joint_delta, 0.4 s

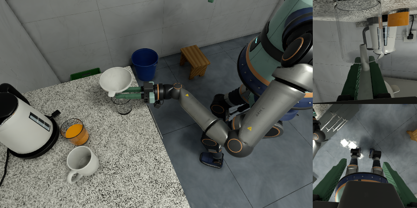R joints 132 5 -93 81 -49 97 -103, 346 31 380, 0 0 -100, 0 -100 0, 80. L joints 11 40 -31 100 -51 -58 92, 565 383 113, 89 45 0, -45 89 0, 18. Torso joints 366. Camera 269 705 658, 22 -51 -83, -91 -40 1

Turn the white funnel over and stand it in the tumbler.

L496495499487491508515497
